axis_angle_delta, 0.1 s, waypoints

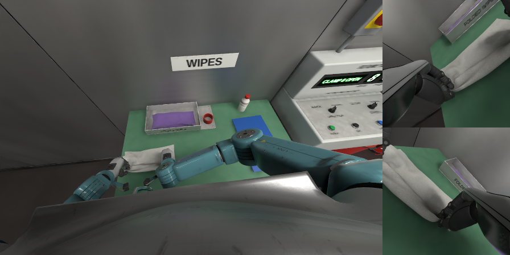R 299 82 22, 1 1 -100, 100 7 1, 0, tips 14 36 125, 24 47 125, 6 51 126. L 284 290 23, 1 0 -100, -100 -7 -1, 4, tips 15 -38 124, 24 -55 126, 7 -58 125. Base. Head -7 58. Camera 94 -8 667, 52 -6 -85, -12 -99 0

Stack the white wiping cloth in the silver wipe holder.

right position: 0.1 -0.1 0.0; rotation: -0.28 -0.38 0.88 0.6; thumb: 0.2 1.7 -0.5; index: -0.2 -0.5 -0.2; middle: -0.1 -0.6 -0.3
left position: 0.1 0.0 1.0; rotation: 0.12 -0.04 0.99 0.5; gripper: 3.6; thumb: 0.0 1.7 0.1; index: 0.0 -1.6 0.0; middle: 0.0 -1.4 0.0
base: 0.0 0.1 0.0
head: 0.2 0.0
